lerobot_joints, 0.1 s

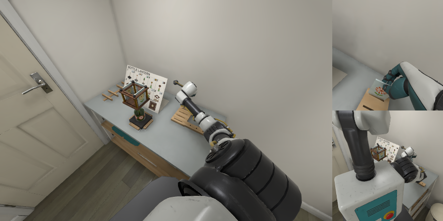R joints 17 42 72 4 -64 73, 480 -642 882, 23 -4 -97, 28 -95 11, 0, tips 15 40 123, 24 52 125, 6 52 124, -10 40 63, -21 39 56. Torso joints 375. Base. Head -41 46. Camera 62 -60 1476, 51 -45 -73, -66 -75 1
{"j1.pos": 16.9, "j2.pos": 42.0, "j3.pos": 71.9, "j4.pos": 4.2, "j5.pos": -63.5, "j6.pos": 72.9, "grip.pos": 0, "thumb_x.pos": 14.9, "thumb_y.pos": 39.8, "thumb_z.pos": 123.4, "index_x.pos": 24.4, "index_y.pos": 51.6, "index_z.pos": 125.4, "middle_x.pos": 5.8, "middle_y.pos": 52.1, "middle_z.pos": 124.2, "ring_x.pos": -9.7, "ring_y.pos": 40.1, "ring_z.pos": 62.7, "little_x.pos": -20.9, "little_y.pos": 39.4, "little_z.pos": 56.3, "t1.pos": 374.6, "forward.pos": 0.0, "left.pos": 0.0, "turn_left.pos": 0.0, "pan.pos": -41.1, "tilt.pos": 45.9}

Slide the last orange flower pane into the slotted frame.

{"j1.pos": 21.5, "j2.pos": 40.4, "j3.pos": 78.4, "j4.pos": 2.7, "j5.pos": -74.2, "j6.pos": 70.4, "grip.pos": 0, "thumb_x.pos": 23.8, "thumb_y.pos": 86.0, "thumb_z.pos": 90.4, "index_x.pos": 16.3, "index_y.pos": 25.3, "index_z.pos": 110.2, "middle_x.pos": 3.9, "middle_y.pos": 30.2, "middle_z.pos": 109.9, "ring_x.pos": -9.7, "ring_y.pos": 40.1, "ring_z.pos": 60.3, "little_x.pos": -20.9, "little_y.pos": 39.4, "little_z.pos": 54.3, "t1.pos": 374.6, "forward.pos": 0.0, "left.pos": 0.0, "turn_left.pos": 0.0, "pan.pos": -41.2, "tilt.pos": 45.9}
